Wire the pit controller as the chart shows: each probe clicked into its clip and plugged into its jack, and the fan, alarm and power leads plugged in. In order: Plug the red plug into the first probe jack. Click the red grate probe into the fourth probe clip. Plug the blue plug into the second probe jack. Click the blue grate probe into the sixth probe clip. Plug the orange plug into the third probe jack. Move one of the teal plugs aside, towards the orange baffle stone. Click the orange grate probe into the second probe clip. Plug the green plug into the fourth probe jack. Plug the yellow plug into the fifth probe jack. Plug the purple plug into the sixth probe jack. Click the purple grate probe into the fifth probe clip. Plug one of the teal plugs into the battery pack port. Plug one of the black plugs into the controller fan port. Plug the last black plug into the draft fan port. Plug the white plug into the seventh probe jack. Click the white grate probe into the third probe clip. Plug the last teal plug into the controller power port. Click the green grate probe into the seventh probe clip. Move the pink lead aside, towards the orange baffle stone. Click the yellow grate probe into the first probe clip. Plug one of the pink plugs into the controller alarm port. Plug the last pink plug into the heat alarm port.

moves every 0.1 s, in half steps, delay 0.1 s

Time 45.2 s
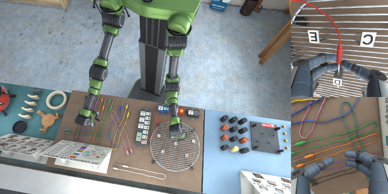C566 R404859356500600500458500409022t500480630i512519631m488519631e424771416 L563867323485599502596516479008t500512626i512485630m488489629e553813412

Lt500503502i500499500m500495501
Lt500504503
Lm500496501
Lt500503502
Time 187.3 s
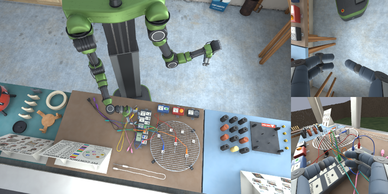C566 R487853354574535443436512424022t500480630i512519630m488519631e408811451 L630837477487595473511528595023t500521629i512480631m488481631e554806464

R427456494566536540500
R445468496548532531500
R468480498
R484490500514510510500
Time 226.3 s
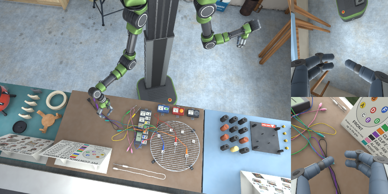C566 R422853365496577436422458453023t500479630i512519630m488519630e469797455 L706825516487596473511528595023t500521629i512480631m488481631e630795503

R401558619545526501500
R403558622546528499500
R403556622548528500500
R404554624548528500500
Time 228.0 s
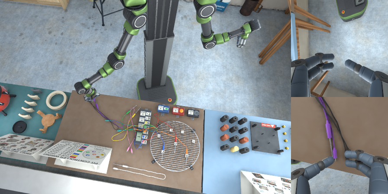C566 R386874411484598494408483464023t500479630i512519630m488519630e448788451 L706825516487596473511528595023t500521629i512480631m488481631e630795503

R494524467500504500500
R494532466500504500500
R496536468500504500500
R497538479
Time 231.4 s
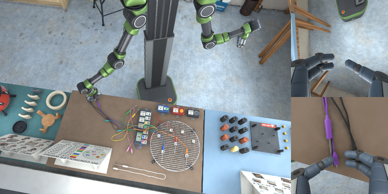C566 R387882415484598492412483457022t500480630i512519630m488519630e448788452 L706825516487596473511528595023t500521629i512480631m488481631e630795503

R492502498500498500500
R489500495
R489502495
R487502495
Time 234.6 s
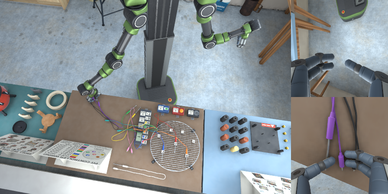C566 R387885415486599490419483444020t500482627i512519630m488519630e445786449 L706826516487595473511528595023t500521629i512480631m488481631e630795503

Rt500495504
hold
Rt500494505
R501512502t500501503i500495500m500495500
R501516502t500502503
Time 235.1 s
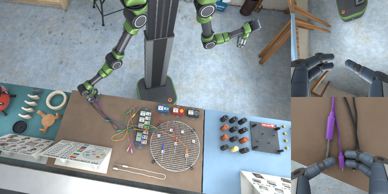C566 R387885415486599490419483444019t500483627i512519630m488519630e445786449 L706826516487595473511528595023t500521629i512480631m488481631e630795503

R501520502t500502502i500495500m500495500
R500518500t500502503i500495500m500495500
Rt500501503i500495500m500495500
Rt500501504i500495500m500498500
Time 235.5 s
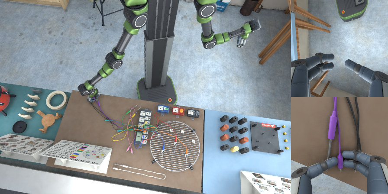C566 R388886415486599490419483444008t500488626i512514631m488514630e445786449 L706826516487595473511528595023t500521629i512480631m488481631e630795503

Rt500497503i500499499
Rt500502500i500495497m500495497
Rt500507497i500491495m500490495
Rt500509496i500489495m500489495
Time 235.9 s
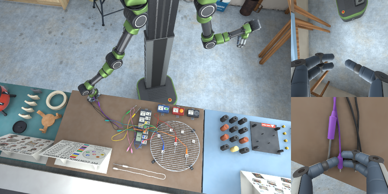C566 R388886415486598490419483444006t500490626i512512631m488513631e445786449 L706826516487595473511528595023t500521629i512480631m488481631e630795503

Ri500490495m500490495
hold
hold
R500486502
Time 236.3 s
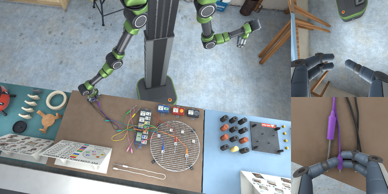C566 R388886415485598490419482444003t500491625i512511630m488512630e445786449 L706826516487595473511528595023t500521629i512480631m488481631e630795503

R498458500496502499500
R488420491476508496500
R481386479452516494500
R473368470426520491500
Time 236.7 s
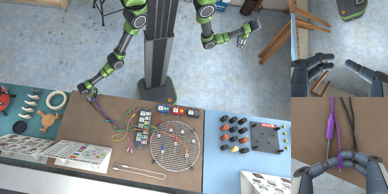C566 R387881414486598487418481446003t500491626i512510630m488512630e449789452 L705825516488596473511528595023t500521629i512480631m488481631e630795503

R469358461407522491500
R465354458397520492500
R466352456394518495500
R466350454395514498500
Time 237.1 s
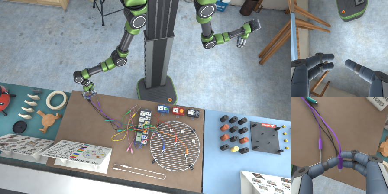C566 R383860407487584448412466468003t500491626i512510630m488512630e453793462 L706825516487596473511528595023t500521629i512480631m488481631e630795503

R468350455397514500500
R470348455399512501500
R474348458401512499500
R474348458403512498500
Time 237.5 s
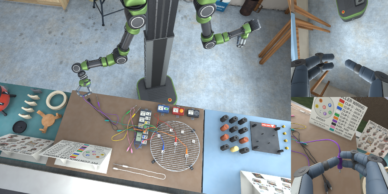C566 R378835398483544412410457496002t500491626i512509630m488511630e455794467 L706825516488596473511528595023t500521629i512480631m488481631e630795503

R474348458406512496500
R474352458410512496500
R477360461417510493500
R481386468432508493500
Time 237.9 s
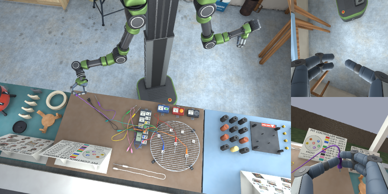C566 R374810391477496403409464523001t500491626i512509630m488511630e454794468 L706825516487596473511528595023t500521629i512480631m488481631e630795503

R487416478450506493500
R491450487468504496500
hold
hold
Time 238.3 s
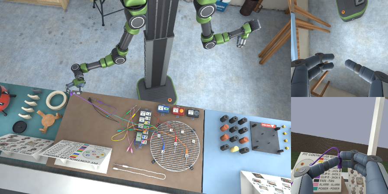C566 R371795386473469409409476535001t500491626i512509630m488511630e452793466 L706825516487596473511528595023t500521629i512480631m488481631e630795503

hold
hold
hold
hold
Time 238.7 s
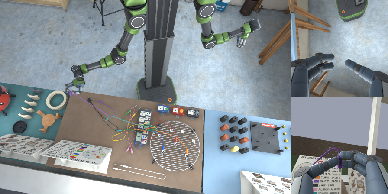C566 R371793386473465410409478536002t500491626i512509630m488511630e452793465 L706825516487596473511528595023t500521629i512480631m488481631e630795503

hold
hold
hold
hold
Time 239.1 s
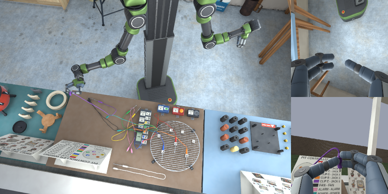C566 R371793386473465410409478536002t500491626i512509630m488511630e452793465 L706825516488596473511528595023t500521629i512480631m488481631e630795503

hold
hold
hold
hold
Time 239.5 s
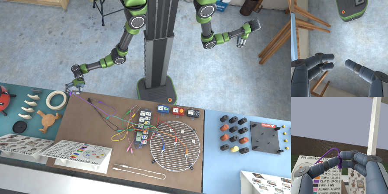C566 R371793386473465410409478536002t500491626i512509630m488511630e452793465 L706825516488596473511528595023t500521629i512480631m488481631e630795503

hold
hold
hold
hold
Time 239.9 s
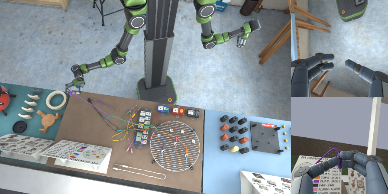C566 R371793386473465410409478536002t500491626i512509630m488511630e452793465 L706825516487596473511528595023t500521629i512480631m488481631e630795503

hold
hold
hold
hold
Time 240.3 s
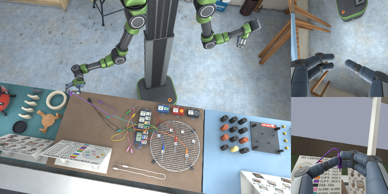C566 R371793386473465410409478536002t500491626i512509630m488511630e452793465 L706825516488596473511528595023t500521629i512480631m488481631e630795503

hold
hold
hold
hold
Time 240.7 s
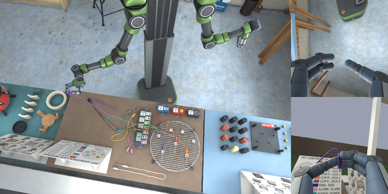C566 R371793386473465410409478536002t500491626i512509630m488511630e452793465 L706825516488596473511528595023t500521629i512480631m488481631e630795503

hold
hold
R478504513497510495500
R450508524494524490500
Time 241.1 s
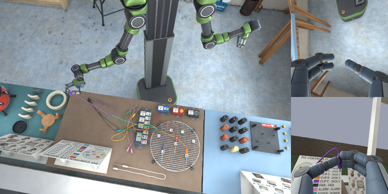C566 R371793386473465410409478536002t500491626i512509630m488511630e452793465 L706825516488596473511528595023t500521629i512480631m488481631e630795503

R412516544492540483500
R385520555491554479500
R368524563490560475500
R368524565490560475500
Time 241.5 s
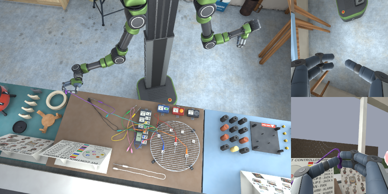C566 R359795391455464418416486552002t500491626i512509630m488511630e451793466 L706825516487596473511528595023t500521629i512480631m488481631e630795503

R389520554491550479500
R419516541494538484500
R452510525
hold
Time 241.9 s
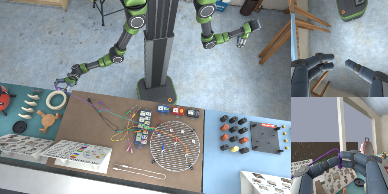C566 R342798399432467435432497573002t500491626i512509630m488511630e448791467 L706825516487596473511528595023t500521629i512480631m488481631e630795503

hold
R497498503500502498500
R500498502
hold
